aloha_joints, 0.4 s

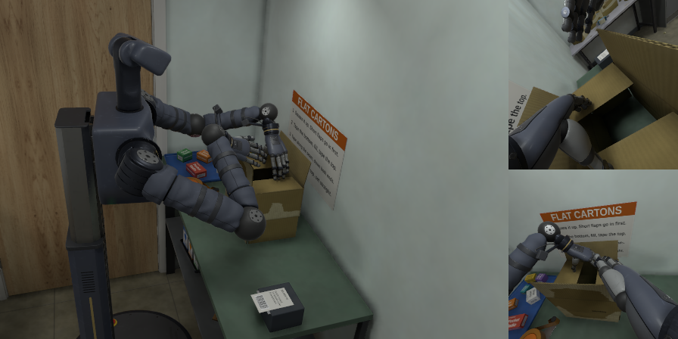R joints 64 18 -65 133 36 -91 114, 397 97 360, -2 68 -73, 100 -4 -6, 29, tips 55 104 74, 27 143 97, 4 153 102, -18 145 97, -40 123 85. L joints 50 35 -35 84 83 -89 -51, 562 184 232, 0 -1 -100, -13 99 -1, 96, tips 16 16 120, 21 -111 121, 5 -111 123, -12 -113 118, -28 -110 98. Torso joints 769. Base. Camera 71 -1348 1153, 23 83 -50, 97 -22 8
[0.878, 0.611, -0.611, 1.465, 1.454, -1.548, -0.890, 1.00, 0.016, 0.016, 0.120, 0.021, -0.111, 0.121, 0.005, -0.111, 0.123, -0.012, -0.113, 0.118, -0.028, -0.110, 0.098, 1.115, 0.312, -1.139, 2.326, 0.623, -1.591, 1.988, 0.31, 0.055, 0.104, 0.074, 0.027, 0.143, 0.097, 0.004, 0.153, 0.102, -0.018, 0.145, 0.097, -0.040, 0.123, 0.085, 0.769, 0.000, 0.000, 0.000]

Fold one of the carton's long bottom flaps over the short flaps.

[0.877, 0.610, -0.614, 1.457, 1.451, -1.548, -0.894, 1.00, 0.015, 0.018, 0.120, 0.021, -0.110, 0.121, 0.004, -0.112, 0.123, -0.012, -0.113, 0.118, -0.028, -0.110, 0.098, 1.184, 0.224, -1.334, 2.338, 0.424, -1.661, 1.897, 0.31, 0.055, 0.104, 0.074, 0.027, 0.143, 0.097, 0.004, 0.154, 0.101, -0.018, 0.145, 0.097, -0.039, 0.122, 0.086, 0.769, 0.000, 0.000, 0.000]
